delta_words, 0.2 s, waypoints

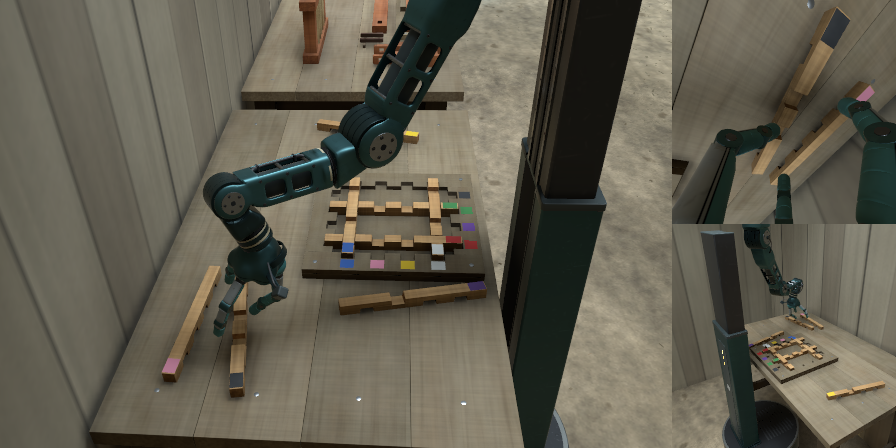R -195 831 878, -29 96 0, -96 -29 1, 95, tips 0 -14 152, 66 38 153, -66 38 153. Base. Camera 890, -2 60 80, 100 4 0

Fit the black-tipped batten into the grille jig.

R right 3 down 13 near 7 ccw 5 open 1t500500500i501500501m500500500 B500500500
